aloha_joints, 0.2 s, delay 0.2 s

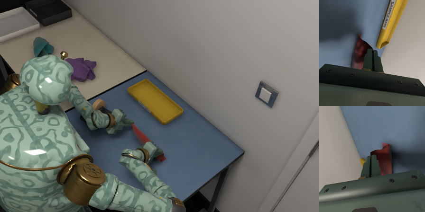R joints 62 40 -95 124 23 -95 32, 485 -118 76, 82 9 -57, -57 -2 -82, 2. L joints 58 36 -91 123 23 -98 32, 481 97 74, 81 -10 -57, 58 2 82, 2. Torso joints 287. Base. Camera -96 -734 1282, 46 51 -73, 78 -63 5
[1.012, 0.634, -1.588, 2.147, 0.395, -1.704, 0.560, 0.02, 1.088, 0.695, -1.660, 2.168, 0.401, -1.662, 0.561, 0.02, 0.287, 0.000, 0.000, 0.000]

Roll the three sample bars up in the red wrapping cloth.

[0.937, 0.621, -1.573, 2.202, 0.463, -1.793, 0.579, 0.00, 1.022, 0.713, -1.653, 2.229, 0.456, -1.723, 0.582, 0.00, 0.287, 0.000, 0.000, 0.000]
